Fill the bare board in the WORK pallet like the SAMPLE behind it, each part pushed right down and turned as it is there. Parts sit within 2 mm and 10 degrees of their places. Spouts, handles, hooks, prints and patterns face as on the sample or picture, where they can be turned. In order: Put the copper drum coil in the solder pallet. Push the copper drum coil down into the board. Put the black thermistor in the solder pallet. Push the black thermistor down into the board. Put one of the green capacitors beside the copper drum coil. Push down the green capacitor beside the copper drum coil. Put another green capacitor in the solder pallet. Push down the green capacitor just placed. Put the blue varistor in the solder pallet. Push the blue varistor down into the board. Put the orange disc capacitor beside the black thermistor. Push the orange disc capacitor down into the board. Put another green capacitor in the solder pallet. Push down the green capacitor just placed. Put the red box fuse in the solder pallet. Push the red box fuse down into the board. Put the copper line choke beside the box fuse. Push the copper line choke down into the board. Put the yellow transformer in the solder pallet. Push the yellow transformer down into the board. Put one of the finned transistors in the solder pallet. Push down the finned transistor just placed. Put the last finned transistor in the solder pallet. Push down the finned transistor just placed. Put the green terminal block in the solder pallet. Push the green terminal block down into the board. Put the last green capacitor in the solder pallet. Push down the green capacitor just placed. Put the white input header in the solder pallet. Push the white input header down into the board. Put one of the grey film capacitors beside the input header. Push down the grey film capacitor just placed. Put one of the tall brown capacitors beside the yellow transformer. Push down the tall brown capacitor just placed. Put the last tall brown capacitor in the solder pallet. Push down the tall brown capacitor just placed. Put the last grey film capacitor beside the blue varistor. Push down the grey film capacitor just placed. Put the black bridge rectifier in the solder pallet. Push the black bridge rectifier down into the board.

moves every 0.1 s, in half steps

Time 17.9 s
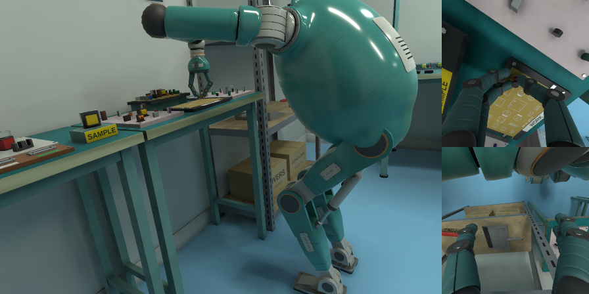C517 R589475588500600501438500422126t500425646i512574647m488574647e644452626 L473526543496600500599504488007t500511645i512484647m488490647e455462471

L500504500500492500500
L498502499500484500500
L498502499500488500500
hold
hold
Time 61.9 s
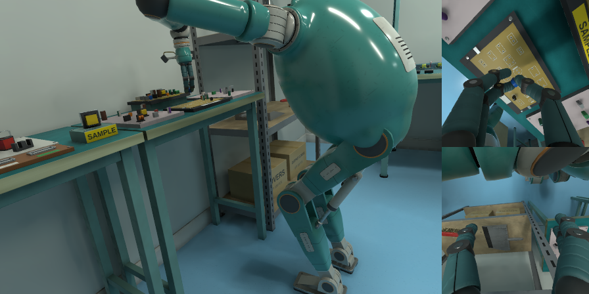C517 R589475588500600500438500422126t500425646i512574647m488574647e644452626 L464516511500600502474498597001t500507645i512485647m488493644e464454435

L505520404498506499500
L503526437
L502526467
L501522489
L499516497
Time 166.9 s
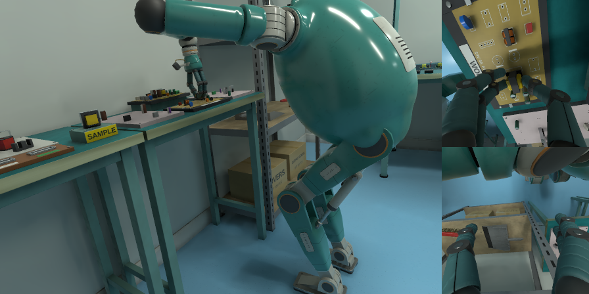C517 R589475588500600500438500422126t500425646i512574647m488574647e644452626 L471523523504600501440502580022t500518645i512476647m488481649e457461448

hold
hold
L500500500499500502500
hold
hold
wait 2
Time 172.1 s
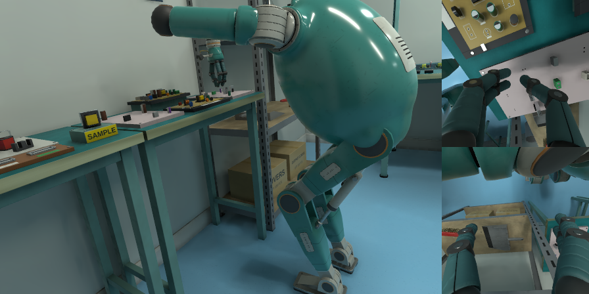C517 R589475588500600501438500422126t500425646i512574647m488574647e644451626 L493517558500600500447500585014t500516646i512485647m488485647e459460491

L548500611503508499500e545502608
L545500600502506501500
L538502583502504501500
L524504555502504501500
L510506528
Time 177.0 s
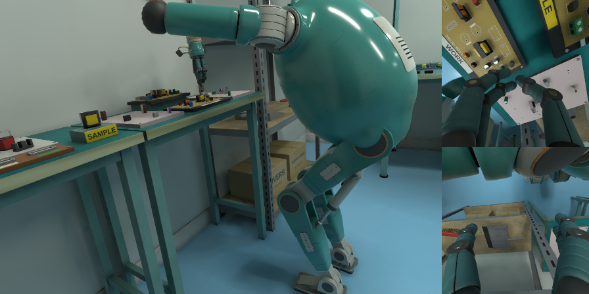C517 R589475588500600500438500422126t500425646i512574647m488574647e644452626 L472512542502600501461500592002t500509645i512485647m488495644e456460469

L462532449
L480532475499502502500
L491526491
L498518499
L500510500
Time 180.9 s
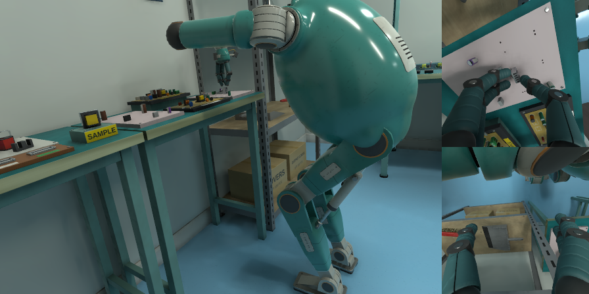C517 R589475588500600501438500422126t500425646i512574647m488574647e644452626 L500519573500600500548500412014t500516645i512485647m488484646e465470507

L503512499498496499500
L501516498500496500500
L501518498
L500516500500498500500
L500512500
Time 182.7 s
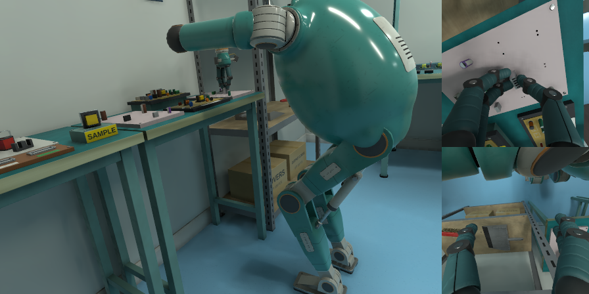C517 R589475588500600501438500422126t500425646i512574647m488574647e644452626 L500523572500600499550500414005t500510647i512485647m488490646e465472507

Lt500491496
Lt500491495
hold
hold
L500490500
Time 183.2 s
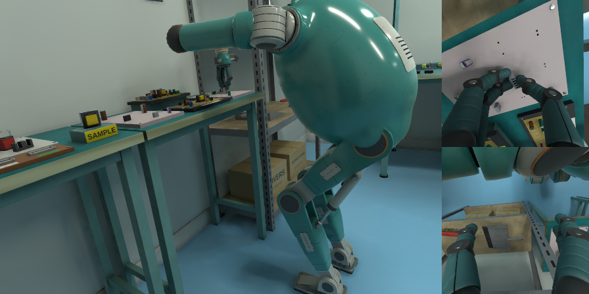C517 R589475588500600501438500422126t500425646i512574647m488574647e644452626 L500523572500600499550500414004t500509646i512485647m488490646e465473507

L500478500e502482501
L497468498500494500500e501474498
L492464493500484500500
L485466482500460500500
L475474470500434500500
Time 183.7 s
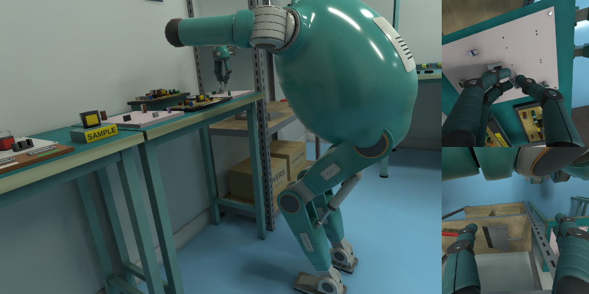C517 R589475588500600500438500422126t500425646i512574647m488574647e644452626 L498516571500600500563500422004t500509645i512485647m488490646e464467505

L467486461500414500500
L462496458500402500500
L461500455500398500500
L461500455500394500500e480488441
L459500454500394500500e484486443
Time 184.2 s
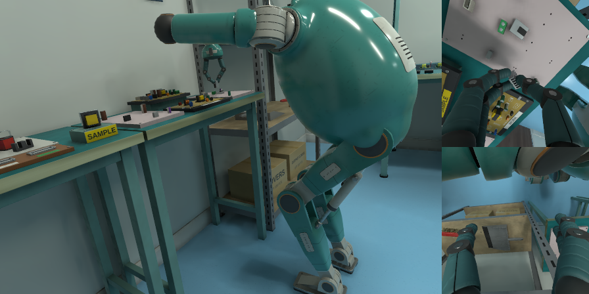C517 R589475588500600500438500422126t500425646i512574647m488574647e644452626 L489514560500600500599500490004t500509645i512485647m488490646e458465491

L461500455497394501500e487488445
L462500454498396499500e490488444
L461502455500396500500
L459502454500394500500
L459500454500394500500
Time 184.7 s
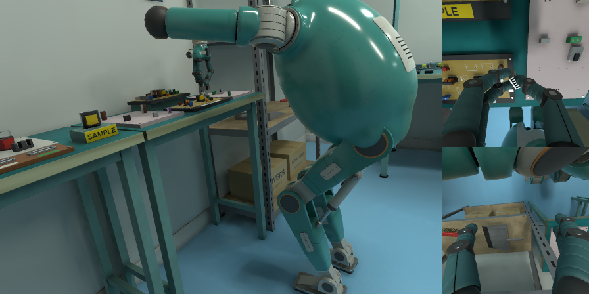C517 R589475588500600500438500422126t500425646i512574647m488574647e644452626 L479514548500600501564499577004t500509645i512485647m488490646e456462475

L461500455500396500500
L463500456500398500500
L465506460500408500500e503490454
L470512467500422500500e503494458
L482518479500448500500e502500476
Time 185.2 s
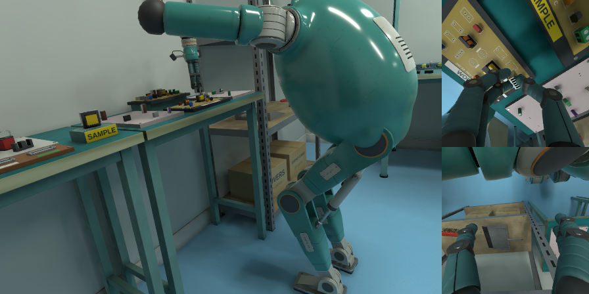C517 R589475588500600500438500422126t500425646i512574647m488574647e644452626 L468515536500600501472499596004t500509645i512485647m488490646e456460461

L491522488498472499500
L496518495
L498514499500498500500
hold
hold
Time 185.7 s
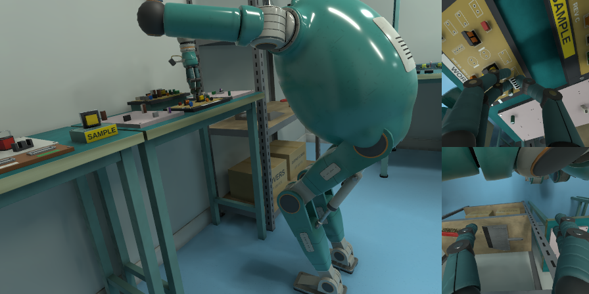C517 R589475588500600501438500422126t500425646i512574647m488574647e644452626 L466520534500600501460499592004t500509645i512485647m488490646e455462460

hold
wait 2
L499506502500502500500
L499510502498504499500
L499508502499504497500
hold
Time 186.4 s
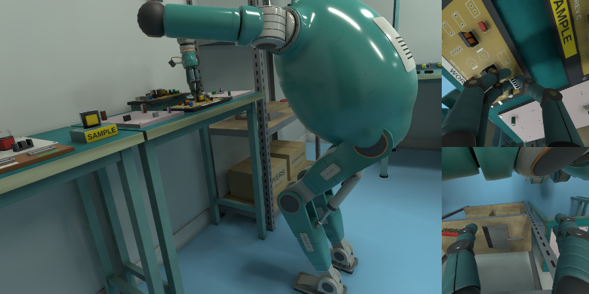C517 R589475588500600501438500422126t500425646i512574647m488574647e644452626 L466521534500600500462500592004t500509645i512485647m488490646e455463460

hold
hold
L501500498
hold
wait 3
L500504500
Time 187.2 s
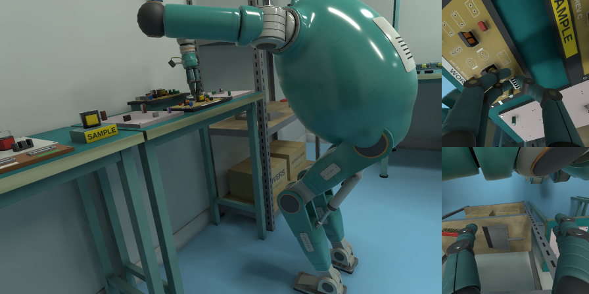C517 R589475588500600501438500422126t500425646i512574647m488574647e644452626 L466521534501600501462500593004t500509645i512485647m488490646e455463460

L500508500
L500510500
L500508500
hold
hold
hold
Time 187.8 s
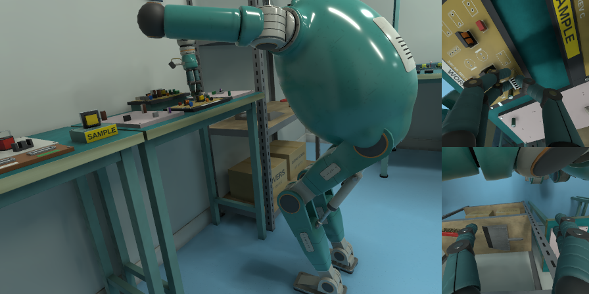C517 R589475588500600501438500422126t500425646i512574647m488574647e644452626 L466522534501600501462500593004t500508645i512485647m488490646e455463460

hold
hold
L501502498
L501498498499502502500
L502496501492502507500
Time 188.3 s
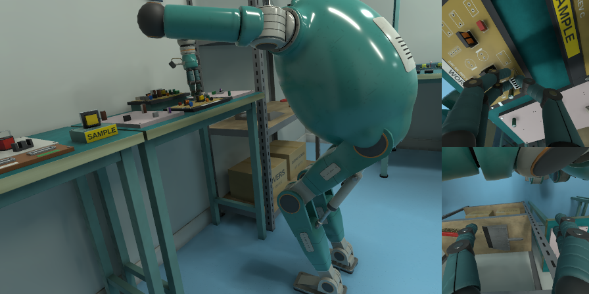C517 R589475588500600501438500422126t500425646i512574647m488574647e644452626 L467522534500600500463500593004t500508645i512485647m488490647e455463460

L504494505488500509500
L500496500505500496500
L493494492522500485500
L495492493514500492500
L501492503495500504500
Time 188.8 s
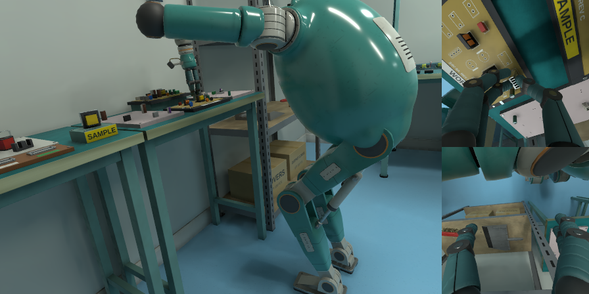C517 R589475587500600501438500422126t500425646i512574647m488574647e644452626 L466521533503600505463497593004t500508645i512485647m488489647e455463457

L504492509490500506500
hold
hold
hold
hold
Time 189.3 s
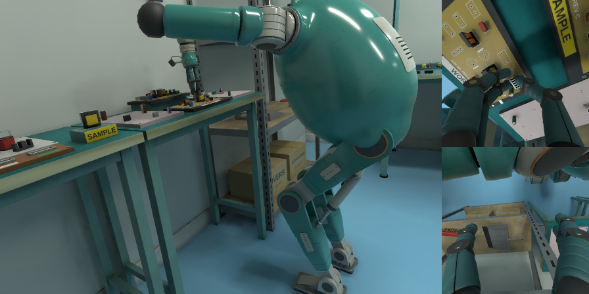C517 R589475588500600501438500422126t500425646i512574647m488574647e644452626 L466520534501600500463500593004t500508645i512485647m488489647e455463460

hold
hold
L498504499497500496500
L497506501495500493500
hold
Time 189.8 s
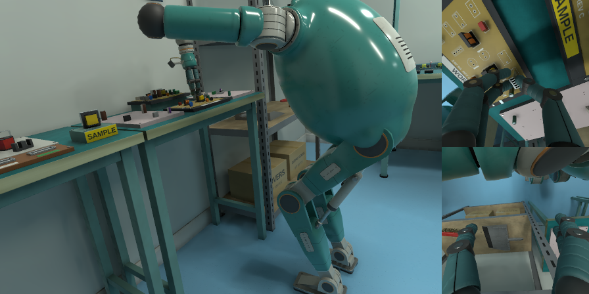C517 R589475588500600501438500422126t500425646i512574647m488574647e644452626 L466521534503600499463503593004t500508645i512485647m488489647e455463461

hold
hold
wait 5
L500500500499500497500
hold
hold
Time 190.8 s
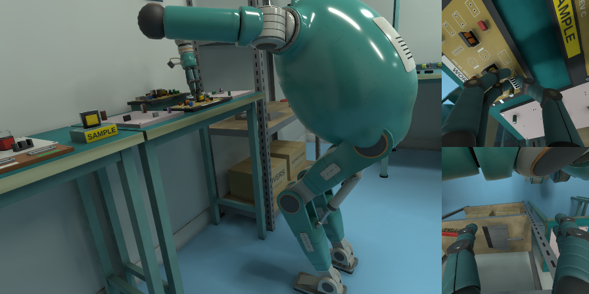C517 R589475588500600501438500422126t500425646i512574647m488574647e644452626 L466521534505600498463504593004t500508645i512485647m488489647e455464461

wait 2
L500502500
L500506500
L500508500
L500506500
hold
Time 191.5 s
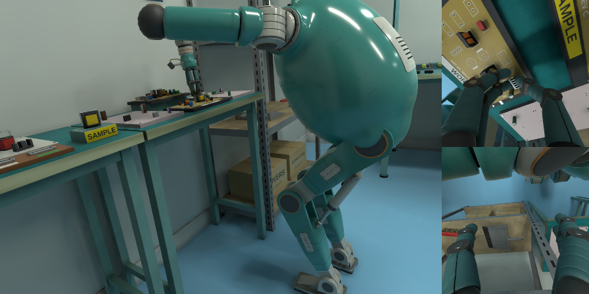C517 R589475588500600501438500422126t500425646i512574647m488574647e644452626 L466522534505600498463504593004t500508645i512485647m488489647e455464461

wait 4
L502506501
hold
L501506498
L499506497
hold
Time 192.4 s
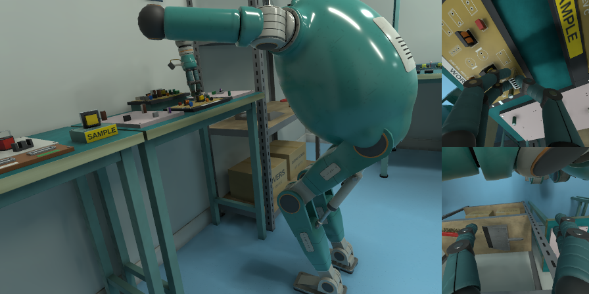C517 R589475588500600501438500422126t500425646i512574647m488574647e644452626 L466522535505600498463504593004t500508645i512485647m488489647e455464461

hold
L501504498t500501500m500506498
L501500498t500499500m500501500
L499496497t500501500i500498500m500498500
L498492499500502500500t500502500i500497500m500497500
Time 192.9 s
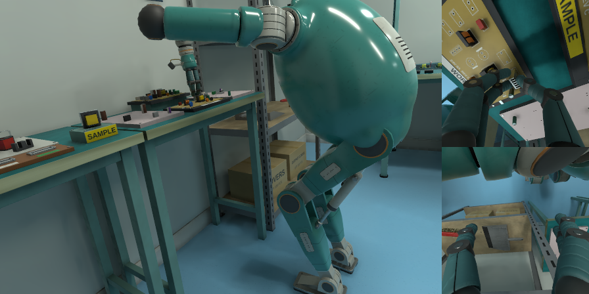C517 R589475588500600501438500422126t500425646i512574647m488574647e644452626 L467522534505600498463504593006t500510645i512485647m488488647e455464461

L499484497500512500500t500503500i500495500m500496500
L500476496502526501500t500504500m500496500
L502478492505550503500t500505500i500499500m500497500e504484489
L502486488507572504500i500503500
L502496485504578505500t500503500
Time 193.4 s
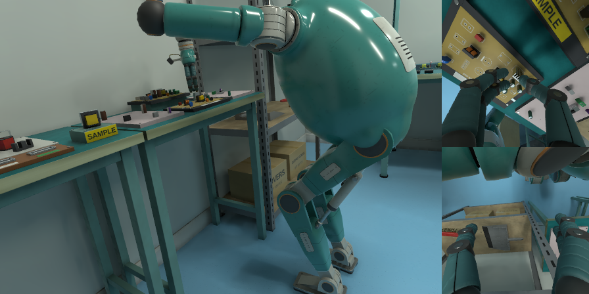C517 R589475588500600501438500422126t500425646i512574647m488574647e644452626 L467517533503600499498501600016t500515645i512481647m488484647e456462459

L501500487504572505500t500502500
L502504492503550504500
L501506494501526503500
L501506498500510500500
L500506500
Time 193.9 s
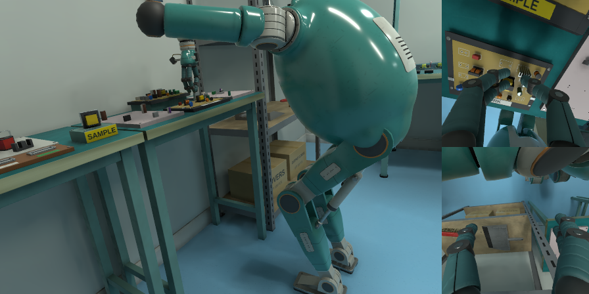C517 R589475588500600501438500422126t500425646i512574647m488574647e644452626 L467518531500600501536499593016t500517645i512484647m488484647e456463456

L500508500
L498510499
L497512501500500500500
L497512501
L499512502t500502501
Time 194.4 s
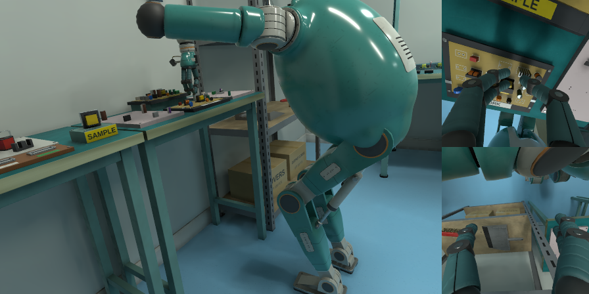C517 R589475588500600501438500422126t500425646i512574647m488574647e644452626 L467520531500600501537499593015t500515644i512484647m488484647e455464456

L499512502
Lt500504502
hold
Lt500506503
hold
L498510499t500511503i500496500m500496500
L498500499t500516503i500494500m500494500
L498490499t500517503
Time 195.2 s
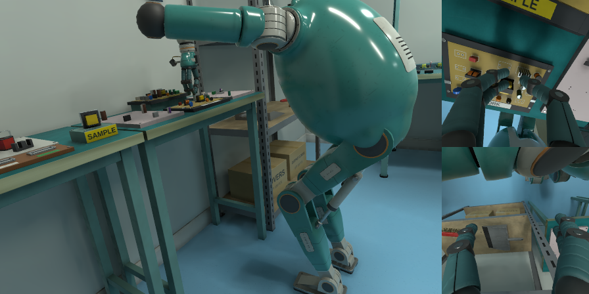C517 R589475588500600501438500422126t500425646i512574647m488574647e644452626 L467520531500600501537499593021t500519645i512481647m488481647e455464456

L500480500t500514502
L501474503t500501500
L505478512498500499500t500495499i500499500
L511484525496500495500t500493499
L522492551492498489500t500495499e496496564
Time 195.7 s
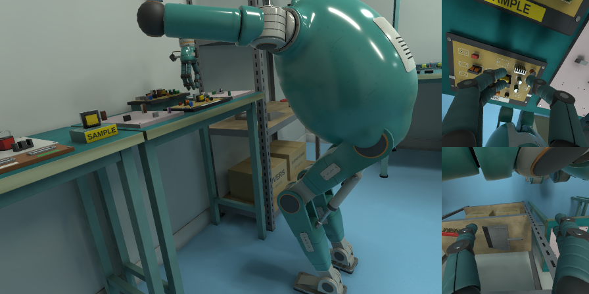C517 R589475588500600501438500422126t500425646i512574647m488574647e644452626 L468515534502600500536500593031t500526646i512477647m488478647e455462460

L532498575491498483500
L540500593488500480500
L543500599487500479500
L542500601487498479500
L542500601487498479500
